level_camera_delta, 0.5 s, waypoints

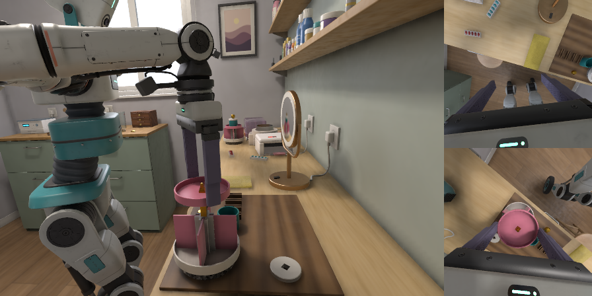R -49 186 419, 0 100 0, -41 0 91, 108. L -95 70 928, 0 100 0, 33 0 -95, 128. Base. Camera 361, -1 25 97, 100 5 0

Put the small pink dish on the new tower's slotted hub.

R500545500501500500494 L500500500 B500500500
